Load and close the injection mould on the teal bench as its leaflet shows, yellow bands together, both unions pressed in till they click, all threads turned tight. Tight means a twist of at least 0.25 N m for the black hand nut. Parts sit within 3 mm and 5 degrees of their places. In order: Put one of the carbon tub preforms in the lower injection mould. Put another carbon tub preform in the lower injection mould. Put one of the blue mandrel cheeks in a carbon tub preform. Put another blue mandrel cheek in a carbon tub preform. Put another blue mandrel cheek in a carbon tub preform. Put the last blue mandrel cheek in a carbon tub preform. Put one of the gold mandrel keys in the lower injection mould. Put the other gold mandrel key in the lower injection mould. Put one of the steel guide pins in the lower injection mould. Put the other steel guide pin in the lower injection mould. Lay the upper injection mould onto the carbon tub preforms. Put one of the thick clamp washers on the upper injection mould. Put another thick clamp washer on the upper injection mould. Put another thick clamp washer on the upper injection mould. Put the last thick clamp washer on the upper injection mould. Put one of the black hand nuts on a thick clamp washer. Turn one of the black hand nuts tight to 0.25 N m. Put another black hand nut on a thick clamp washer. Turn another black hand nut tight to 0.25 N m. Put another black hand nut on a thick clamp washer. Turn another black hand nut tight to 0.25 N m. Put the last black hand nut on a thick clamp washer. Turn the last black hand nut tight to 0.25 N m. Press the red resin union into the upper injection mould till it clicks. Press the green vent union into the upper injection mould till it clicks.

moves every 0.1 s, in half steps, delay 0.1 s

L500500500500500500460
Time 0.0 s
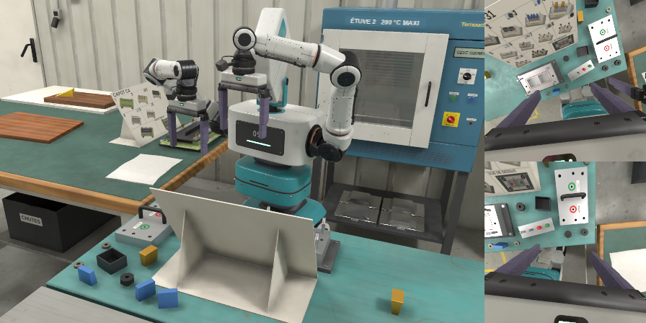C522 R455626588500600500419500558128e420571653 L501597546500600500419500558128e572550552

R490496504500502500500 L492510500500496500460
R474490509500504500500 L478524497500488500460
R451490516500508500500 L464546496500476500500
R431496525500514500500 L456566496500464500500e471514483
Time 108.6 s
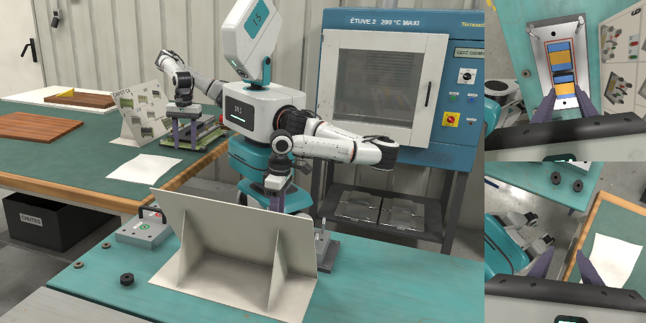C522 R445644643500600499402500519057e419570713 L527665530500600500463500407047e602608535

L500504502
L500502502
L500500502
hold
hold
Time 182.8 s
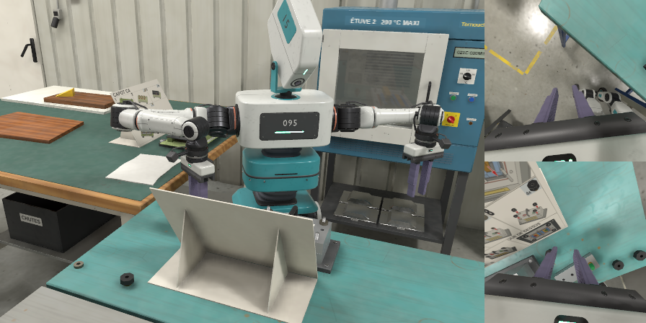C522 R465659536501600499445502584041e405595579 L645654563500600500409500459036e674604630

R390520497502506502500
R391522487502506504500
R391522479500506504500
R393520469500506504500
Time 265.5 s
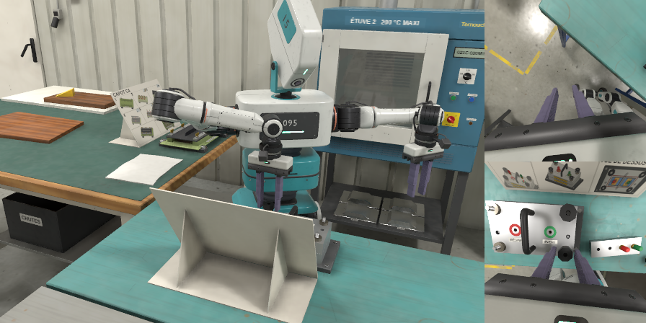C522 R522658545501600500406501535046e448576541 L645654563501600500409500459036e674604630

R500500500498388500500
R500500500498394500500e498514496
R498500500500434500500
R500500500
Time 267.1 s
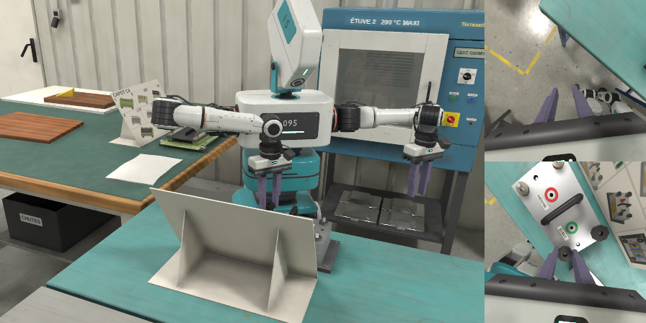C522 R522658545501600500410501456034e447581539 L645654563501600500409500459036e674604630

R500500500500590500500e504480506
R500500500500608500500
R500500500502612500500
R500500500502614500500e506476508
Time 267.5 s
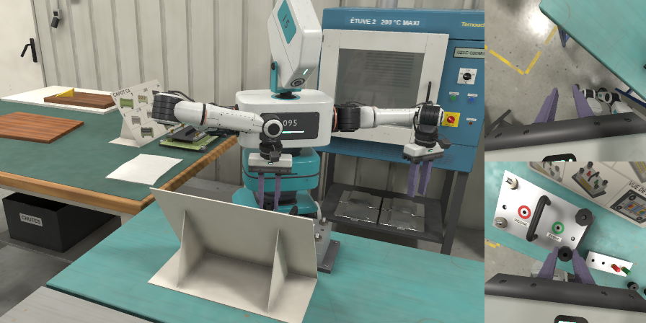C522 R522658545501600500402501520034e448578540 L645654563501600500409500459036e674604630

R500500500502614500500
R500500500502614500500
R500500500502614500500
R500500500502614500500e507474510
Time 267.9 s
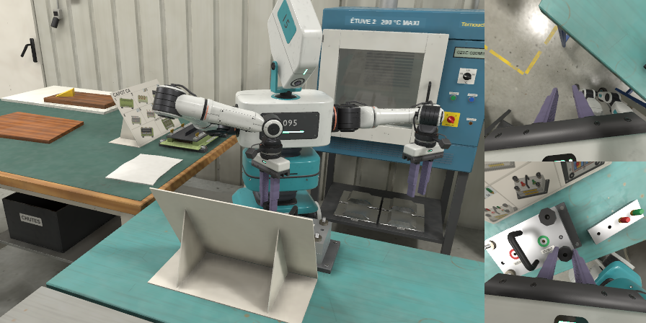C522 R522658545500600500451500587034e449573542 L645654563501600500409500459036e674604630

R502500500500612500500
R502500500500612500500
R502500498502614500500e509474512
R500500498502614500500
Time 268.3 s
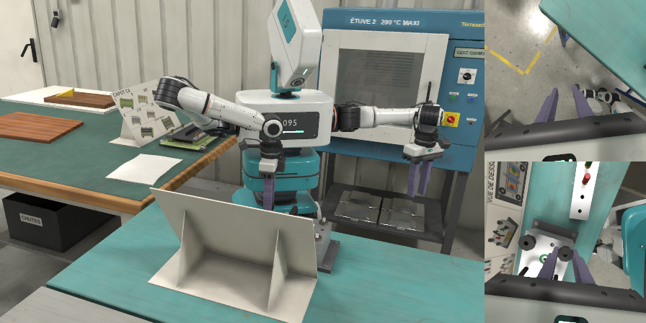C522 R522658545500600500533500594034e450568544 L645654563501600500409500459036e674604630

R500500498500614500500
R500500498500614500500e513468517
R500500498500612498500
R500500498500612498500
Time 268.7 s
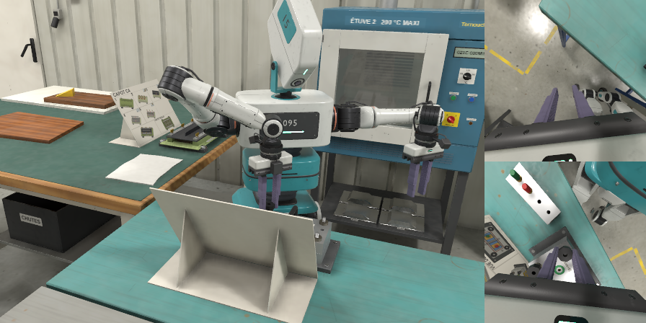C522 R522658545500600500593500536034e453561547 L645654563501600500409500459036e674604630

R500500498500614500500e519466521
R500500498500614500500
R500500498500614498500
R500500498500612498500e525462529
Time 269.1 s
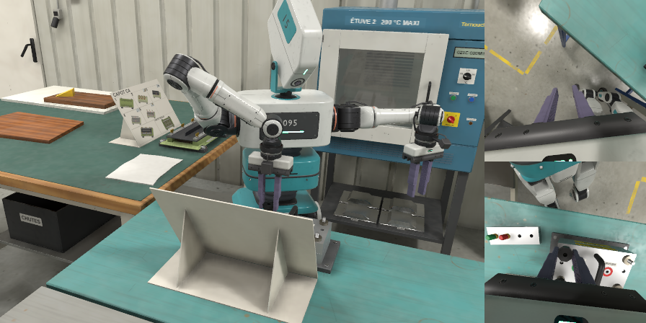C522 R522658545500600500589500454034e457554552 L645654563501600500409500459036e674604630

R500500498500604500500
R500500498500566500500
R500500498500524500500
hold
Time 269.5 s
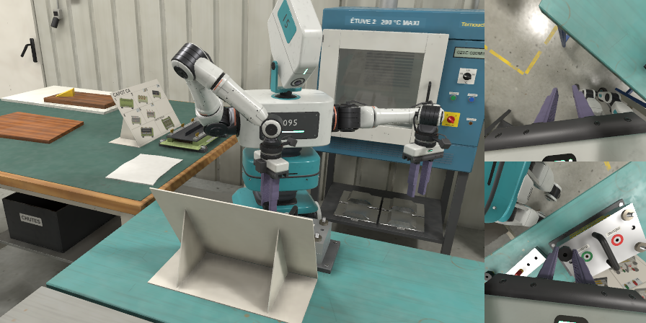C522 R522658545500600500546500411034e462547557 L645654563501600500409500459036e674604630

hold
R498500498500500500512
hold
hold
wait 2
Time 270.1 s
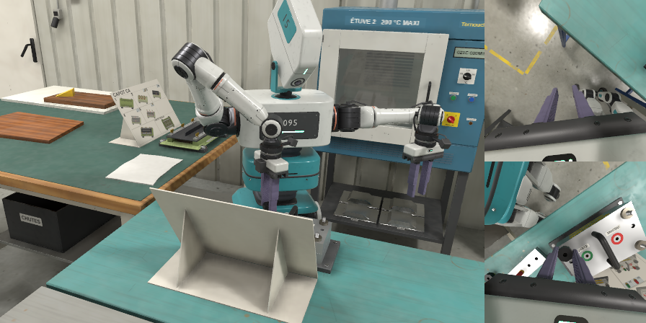C522 R522658545500600500545500411046e462547557 L645654563500600500409500459036e674604630

R500500500500498500500
R500500502500474500500
R500500502500434500500
R500502500500406500500
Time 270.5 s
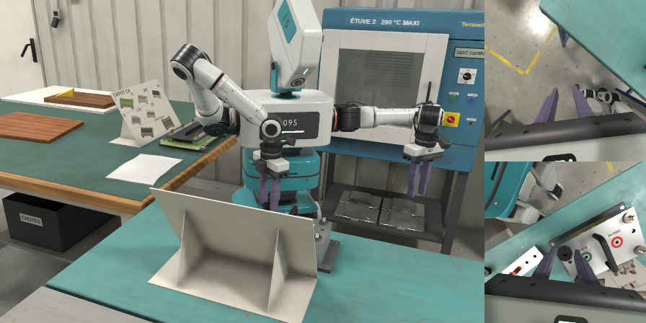C522 R522658545500600500558500418046e461548557 L645654563500600500409500459036e674604630

R500502500500398500500
R500500500500396500500
R500500500500396500500
R500500500500398500500e483528483
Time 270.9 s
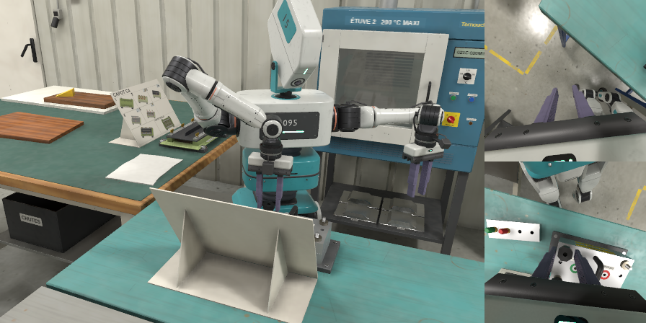C522 R522658545500600500598500482046e456555551 L645654563500600500409500459036e674604630

R500500500500398500500
R500500500500396500500
R500500500500396498500e487528485
R500500500500396498500
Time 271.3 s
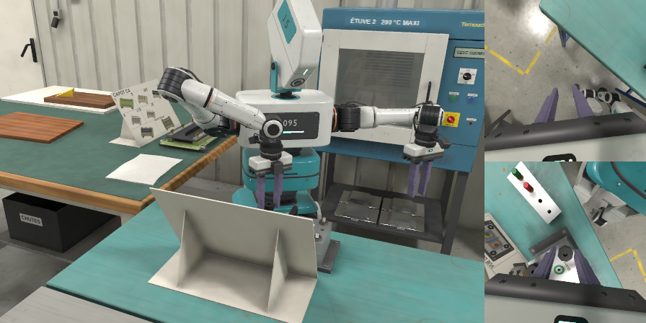C522 R522658545500600500583500556046e453562547 L645654563500600500409500459036e674604630

R500500500500396500500
R500502500500420500500
R500500500500462500500
hold
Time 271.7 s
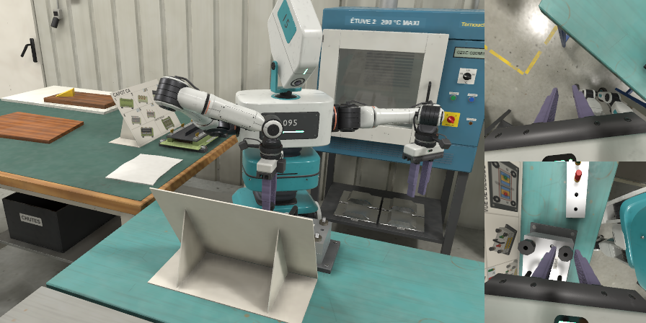C522 R522658545500600500532500595046e450568544 L645654563500600500409500459036e674604630

hold
hold
R500500500500500500476
hold
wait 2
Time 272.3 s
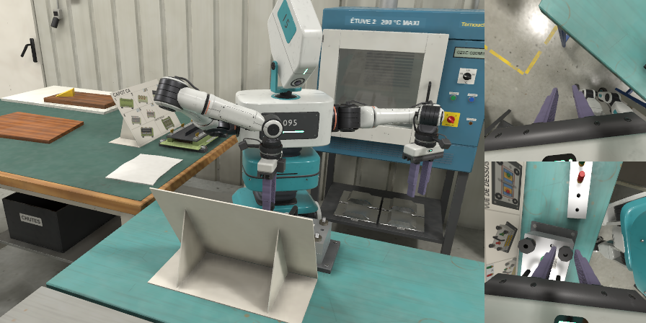C522 R522658545500600500530500595039e450568544 L645654563501600500409500459036e674604630

hold
hold
R500500498500522500500e504488506
R500502498500562500500
R500502498500590500500
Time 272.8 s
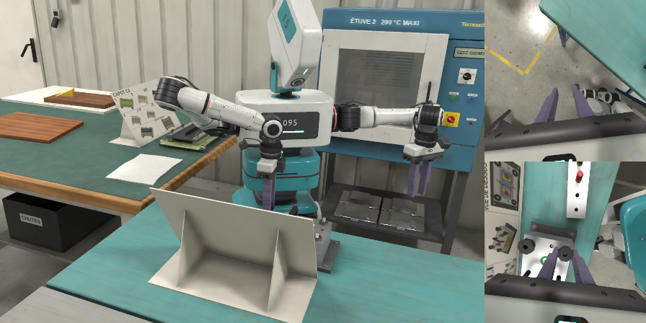C522 R522658545500600500536500593034e450567544 L645654563501600500409500459036e674604630

R500502498500600500500
R500502498500600500500e513472515
R500502498500600500500
R500502498500592500500
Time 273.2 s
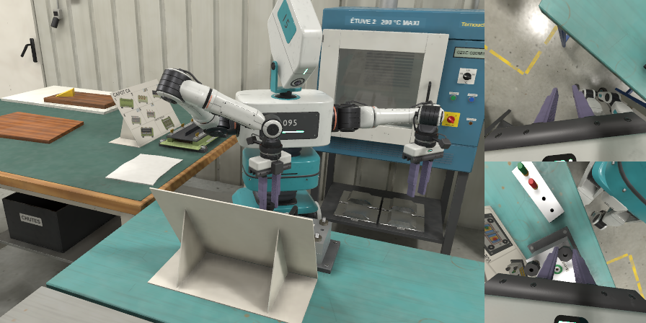C522 R522658545500600500588500548034e452562547 L645654563501600500409500459036e674604630

R500502498500576500500
R500502498500566500500e513478515
R500502498500564500500
R500502498500550500500
